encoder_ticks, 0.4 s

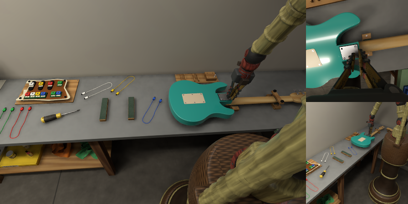R joints 18 22 41 94 1 23 168, 513 -152 105, 0 1 -100, -12 -99 -1, 12. Torso joints 392. Base. Camera -89 362 832, 62 -7 -78, -7 -100 3
2250,2294,2509,3123,2060,2315,3961,12,392,0,0,2048

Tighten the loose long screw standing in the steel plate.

2249,2291,2511,3125,2058,2313,3878,17,392,0,0,2048
